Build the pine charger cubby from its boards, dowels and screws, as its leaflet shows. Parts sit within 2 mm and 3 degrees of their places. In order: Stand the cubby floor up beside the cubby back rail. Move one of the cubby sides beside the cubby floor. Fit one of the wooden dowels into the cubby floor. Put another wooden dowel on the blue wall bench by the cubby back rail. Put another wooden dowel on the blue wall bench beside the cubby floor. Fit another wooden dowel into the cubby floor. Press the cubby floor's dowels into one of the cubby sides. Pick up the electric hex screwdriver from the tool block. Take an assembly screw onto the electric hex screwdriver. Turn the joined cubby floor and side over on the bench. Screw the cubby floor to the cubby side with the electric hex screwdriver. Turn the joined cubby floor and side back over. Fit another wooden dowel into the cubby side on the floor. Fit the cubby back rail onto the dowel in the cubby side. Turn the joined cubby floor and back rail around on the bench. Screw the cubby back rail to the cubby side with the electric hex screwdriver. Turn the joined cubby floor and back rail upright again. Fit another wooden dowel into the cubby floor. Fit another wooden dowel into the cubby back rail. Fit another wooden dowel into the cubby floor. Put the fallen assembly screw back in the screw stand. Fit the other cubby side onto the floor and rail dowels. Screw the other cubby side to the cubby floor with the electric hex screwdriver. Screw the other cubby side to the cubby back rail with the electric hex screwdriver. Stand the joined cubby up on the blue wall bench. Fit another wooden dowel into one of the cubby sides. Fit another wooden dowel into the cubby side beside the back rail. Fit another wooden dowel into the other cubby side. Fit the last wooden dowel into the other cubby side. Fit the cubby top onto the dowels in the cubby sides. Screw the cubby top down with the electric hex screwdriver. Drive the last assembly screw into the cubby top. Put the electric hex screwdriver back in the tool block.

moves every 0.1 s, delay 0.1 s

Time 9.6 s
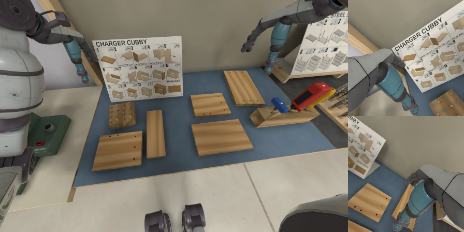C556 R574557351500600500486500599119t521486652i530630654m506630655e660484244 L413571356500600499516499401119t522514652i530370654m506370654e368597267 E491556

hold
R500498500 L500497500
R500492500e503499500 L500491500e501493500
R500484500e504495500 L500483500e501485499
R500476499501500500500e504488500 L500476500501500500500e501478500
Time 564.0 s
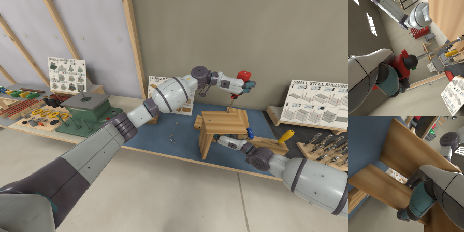C542 R573632372500500600400501500073t521510653i529604655m506604655e656585230 L592565380595505532468513594000t513443641i527462631m508456597e442594335 E513541

hold
hold
hold
L501506500
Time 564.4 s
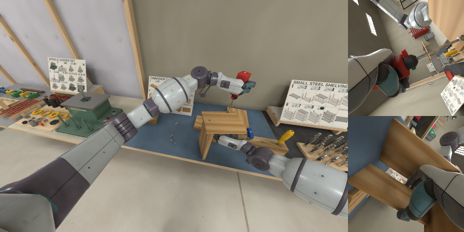C542 R573632372500500600400501500073t521510653i529604655m506604655e656585231 L592565380595505532467513594000t513443641i527462631m508456597e441594335 E513541

hold
L500506500
L500506501
hold
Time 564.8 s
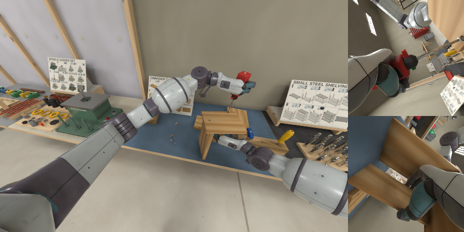C542 R573632372500500600400501500073t521510653i529604655m506604655e656585231 L592566380594505532467513594000t513443641i527462631m508456597e441594335 E513541

hold
hold
hold
hold
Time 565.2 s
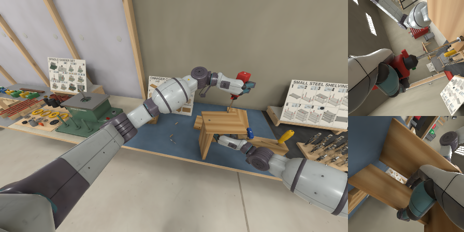C542 R573632372500500600400501500073t521510653i529604655m506604655e656585231 L592566380594505533467513594000t513443641i527462631m508456597e441594334 E513541

hold
hold
hold
hold
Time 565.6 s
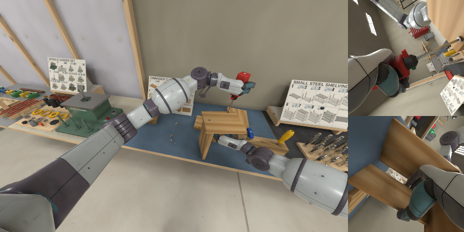C542 R573632372500500600400501500073t521510653i529604655m506604655e656585230 L592566380594505533467513593000t513443641i527462631m508456597e441594334 E513541

hold
hold
hold
hold
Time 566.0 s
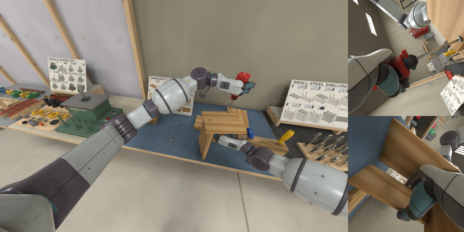C542 R573632372500500600400501500073t521510653i529604655m506604655e656585230 L592566380594505533467513593000t513443641i527462631m508456597e441595334 E513541

hold
hold
hold
hold
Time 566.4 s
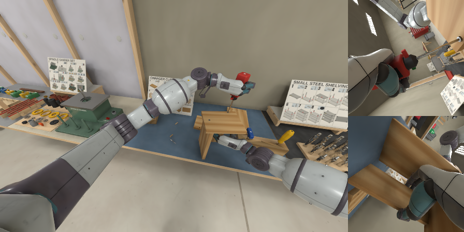C542 R573632372501500600400501501073t521511653i529604655m506604655e656585230 L592566380594504533467513593000t513443641i527462631m508456597e441595334 E513541

hold
hold
hold
hold
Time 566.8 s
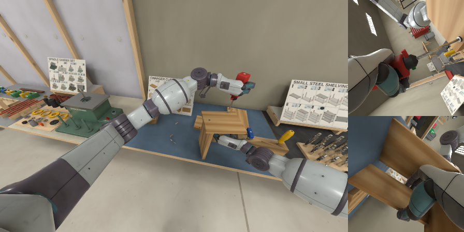C542 R573632372501500600400501501073t521511653i529604655m506604655e656585230 L592567380594504533467513593000t513443641i527462631m508456597e441595334 E513541

hold
hold
hold
hold
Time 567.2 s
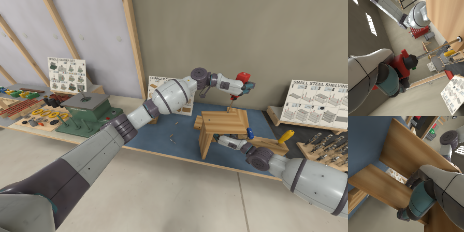C542 R573632372501500600400501501073t521510653i529604655m506604655e656585230 L592567380594504533467513593000t513443641i527462631m508456597e441595334 E513541

L501503500
hold
L501504500
hold
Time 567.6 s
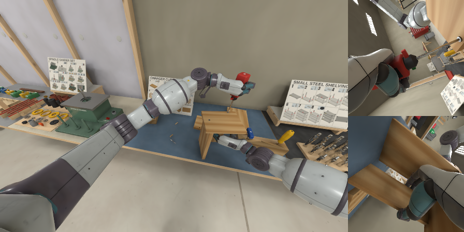C542 R573632372501500600400501501073t521511653i529604655m506604655e656585230 L592567380594504533467513594000t513443641i527462631m508456597e441595334 E513541

hold
hold
L500505500
hold
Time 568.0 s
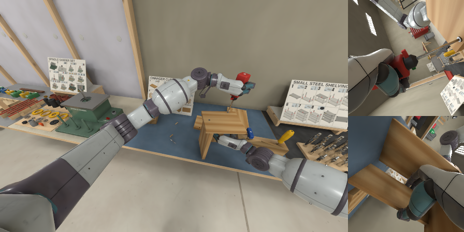C542 R573632372501500600400501501073t521511653i529604655m506604655e656585230 L592567380594505533467513594000t513443641i527462631m508456597e441595334 E513541

L501502501
L501500501
hold
hold
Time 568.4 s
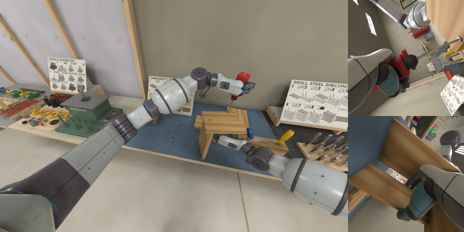C542 R573632372501500600400501501073t521511653i529604655m506604655e656585230 L592567380594505533467513594000t513443641i527462631m508456597e441595334 E513541

hold
hold
L501504500
L501507500
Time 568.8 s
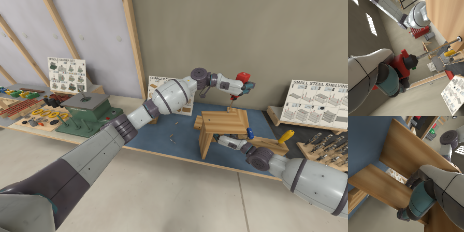C542 R573632372501500600400501501073t521510653i529604655m506604655e656585230 L592566380595504532468513594000t513443641i527462631m508456597e441595334 E513541

hold
L500508501
hold
hold
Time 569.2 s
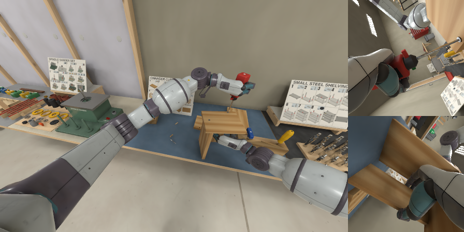C542 R573632372500500600400501500073t521511653i529604655m506604655e656585231 L592567380595505532468513594000t513443641i527462631m508456597e442594334 E513541

L500505501
L500503501
hold
hold
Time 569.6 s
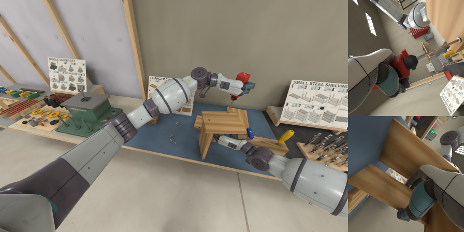C542 R573632372501500600400501501073t521511653i529604655m506604655e656585230 L592567380594506533467513594000t513443641i527462631m508456597e441594334 E513541

hold
hold
hold
L501505500
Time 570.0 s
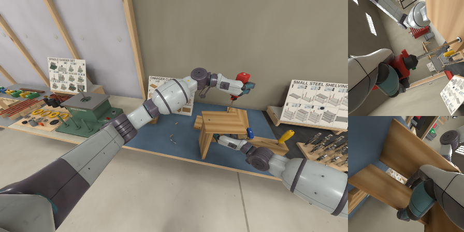C542 R573632372501500600400501501073t521511653i529604655m506604655e656585230 L592567380594505533467513593000t513443641i527462631m508456597e441595334 E513541

L501506500
L500507500
hold
hold
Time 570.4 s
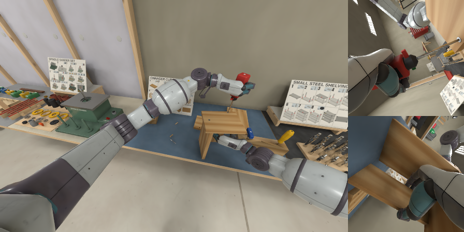C542 R573632372501500600400501501073t521511653i529604655m506604655e656585230 L592567380594505533467513593000t513444641i527462631m508456597e441595334 E513541

hold
L501504501
L501502501
L500502500
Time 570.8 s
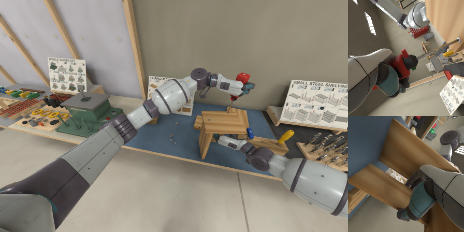C542 R573632372501500600400501501073t521511653i529604655m506604655e656585230 L592567380594505533466513593000t513444641i527462631m508456597e441595334 E513541

hold
hold
hold
L501505500
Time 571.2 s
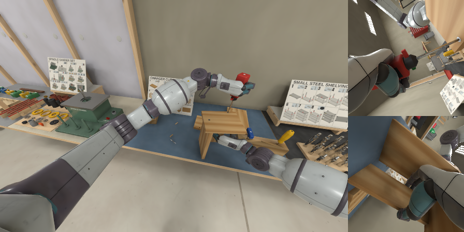C542 R573632372501500600400501501073t521511653i529604655m506604655e656585230 L592567380594504534466513593000t513444641i527462631m508456597e441595334 E513541

L501507500
hold
hold
L500507501501505498500
hold
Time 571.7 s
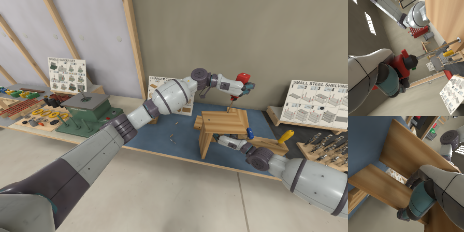C542 R573632372501500600400501501073t521511653i529604655m506604655e656585230 L592567380594505533466513593000t513444641i527462631m508456597e441595334 E513541

L500505500
L500503500
hold
hold
hold
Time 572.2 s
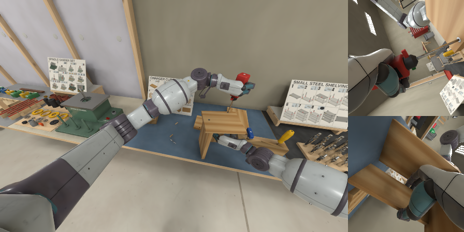C542 R573632372501500600400501501073t521511653i529604655m506604655e656585230 L592567380594505533466513593000t513444641i527462631m508456597e441595334 E513541

L500498501
L500492501
L500482501
L496473499
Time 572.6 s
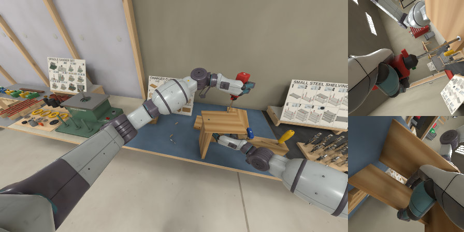C542 R573632371501500600400501501073t519511653i529604655m505605655e655585229 L592566380594504533467513593000t514444641i527462631m508456597e441595333 E513541

Rt506543492i501472495 L482474493
L468486488
L457499486
L455500486
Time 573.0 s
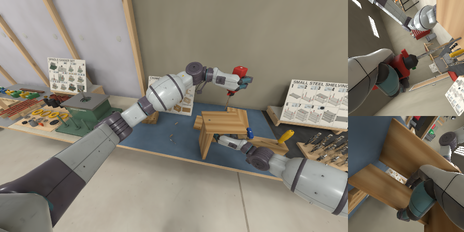C542 R573632372499500600400501499073t521510653i530603655m506604655e655584231 L583559377595503530470513594000t513444641i527462631m508456597e435593334 E513541

L455502485
L457501484
L457502484
L459501486
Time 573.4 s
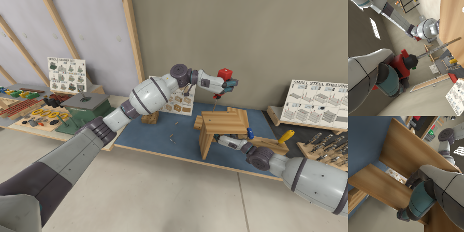C542 R573632371499500600400501499073t521510653i530603655m506604654e656584231 L566559371595503530470512595000t513444641i527462631m508456597e418596330 E513541

L473501491
L489500496
hold
hold
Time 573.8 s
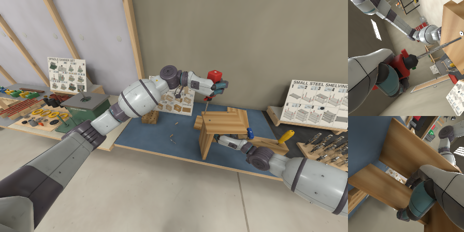C542 R573632371499500600400501499073t521510653i530603654m506604654e656584231 L556560368596502530470512595000t513444641i527462631m508456597e408597326 E513541

hold
hold
hold
L499500500
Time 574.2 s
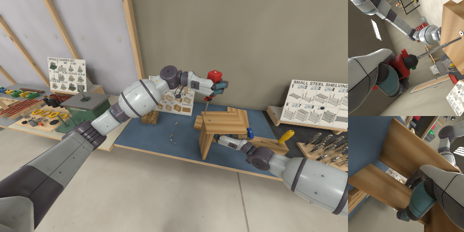C542 R573632371499500600400501499073t521510653i530603654m506604654e656584231 L556560368596502529471513595000t513444641i527462631m508456597e408597326 E513541

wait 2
L500499500
hold
L506499496
L516500488499500501500
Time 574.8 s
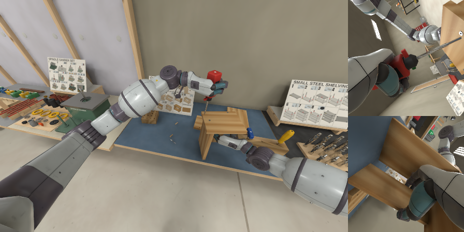C542 R573632371499500600400501499073t521510653i530603654m506604654e656584231 L556560368596502529471513595000t513444641i527462631m508456597e408597326 E513541

L520504485499500502500
L515510489
L507511495
hold
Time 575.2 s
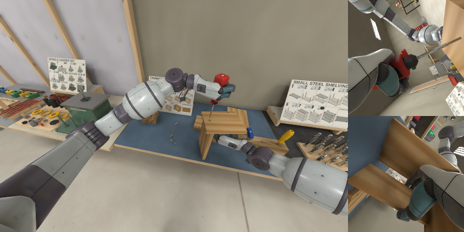C542 R573632371499500600400501499073t521510653i530604654m506604654e656584231 L563563364596504529470513595000t513444641i527462631m508456597e410598327 E513541

hold
hold
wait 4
L501500500
hold
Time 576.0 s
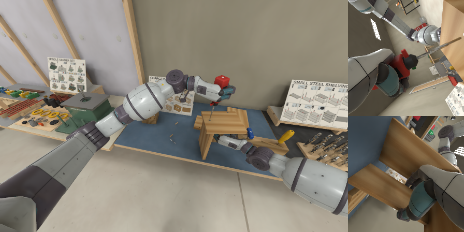C542 R573632371499500600400501499073t521510653i530603654m506604654e656584231 L563563364596504529471513595000t513444641i527462631m508456597e411599326 E513541

hold
hold
L499501500
L499503500
L499503500
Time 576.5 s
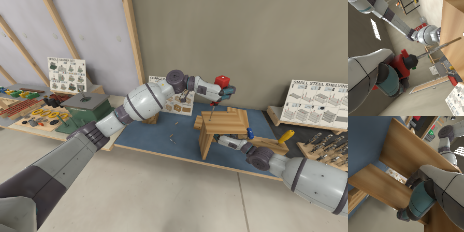C542 R573632371499500600400501499073t521510653i530603654m506604654e656584231 L563564364596504529471513595000t513444641i527462631m508456597e411599326 E513541

hold
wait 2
L499500499
hold
L499501499
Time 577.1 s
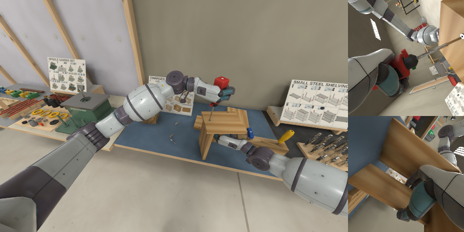C542 R573632371499500600400501499073t521510653i530603654m506604654e656584231 L563565364596504529471513595000t513444641i527462631m508456597e411600326 E513541

L500502499
hold
Rt504543492i499472496m500485497 L500502500
L500502500
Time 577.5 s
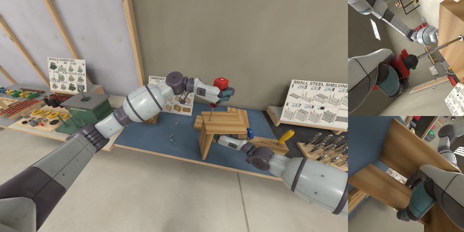C542 R573632371499500600400501499073t521510653i530603654m506604654e656584231 L563566363596504529470513595000t513444641i527462631m508456597e410600326 E513541

L500503500
hold
hold
hold
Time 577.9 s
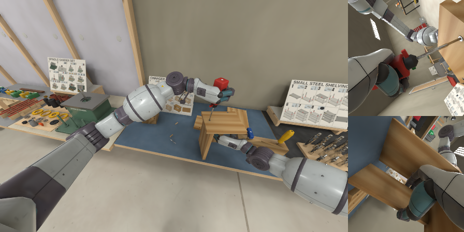C542 R573632372499500600400501499073t521510653i530604655m505604654e656584231 L563566363596504529470513595000t513444641i527462631m508456597e410600326 E513541

hold
hold
hold
hold
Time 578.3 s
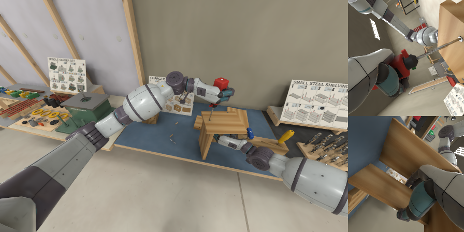C542 R573632372499500600400501499073t521510653i529604654m505604654e656584231 L563566363595505529470513595000t513444641i527462631m508456597e410599326 E513541

hold
hold
hold
hold
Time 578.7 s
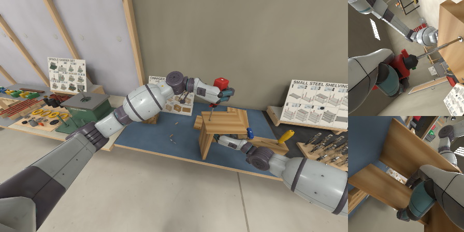C542 R573632372499500600400501499073t521510653i529604654m505604654e656584231 L563566363595505529470513595000t513444641i527462631m508456597e410599326 E513541

hold
hold
hold
hold
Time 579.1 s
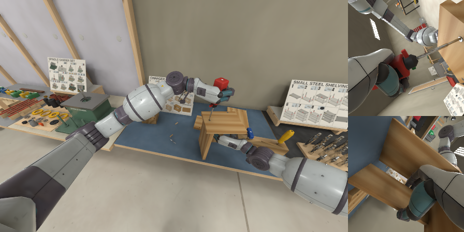C542 R573632371499500600400501499073t521510653i529604654m505604654e656584231 L563566363595505529470513595000t513444641i527462631m508456597e410599326 E513541

hold
hold
hold
hold
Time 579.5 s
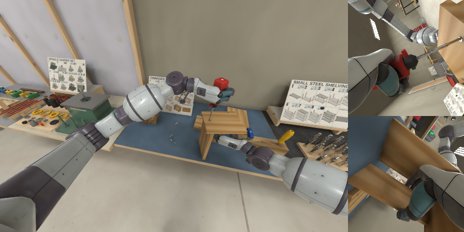C542 R573632371499500600400501499073t521510653i529604654m505604654e656584231 L563566363595505529470513595000t513444641i527462631m508456597e410599326 E513541

hold
hold
hold
hold
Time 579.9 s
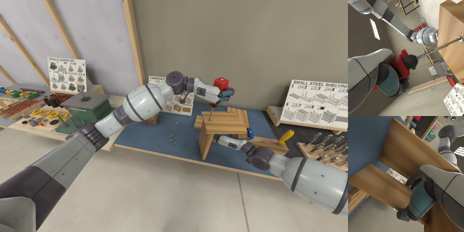C542 R573632371499500600400501499073t521510653i529604654m505604654e656584231 L563566363595505529470513595000t513444641i527462631m508456597e410599326 E513541

L499501500500500498500
L498499500500500497500
L499500500
L500502500
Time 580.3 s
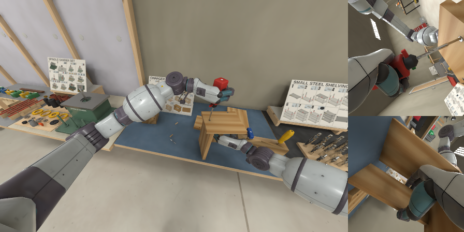C542 R573632371499500600400501499073t521510653i529604654m505604654e656584231 L562566363596504529470513595000t513444641i527462631m508456597e410600326 E513541

hold
hold
L500505500
L500507500
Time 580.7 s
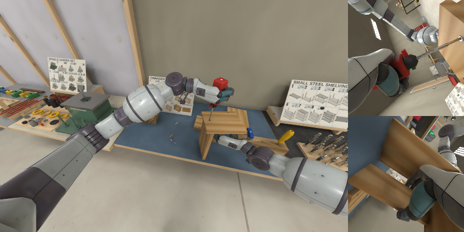C542 R573632372499500600400501499073t521510653i529604654m505604654e656584231 L562566363596503529470513595000t513444641i527462631m508456597e410600325 E513541

hold
L500507501
L500507501
hold
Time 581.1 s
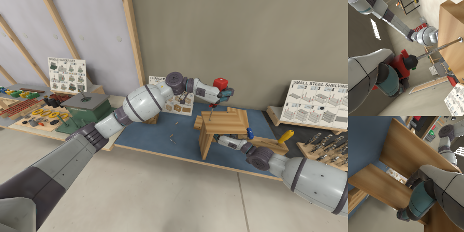C542 R573632372499500600400501499073t522510653i530604655m505604654e656584231 L562566364596504529470513595000t513444641i527462631m508456597e410600326 E513541

L500507500
hold
L500505500
L500503501
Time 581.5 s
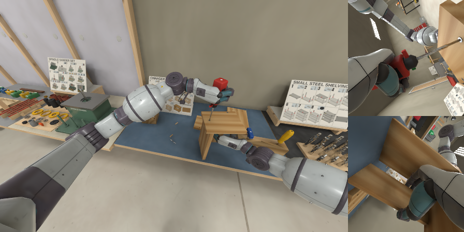C542 R573632372499500600400501499073t521510653i530604655m505604654e656584231 L562566364595505530470513594000t513444641i527462631m508456597e410600326 E513541

hold
L500501500
hold
hold
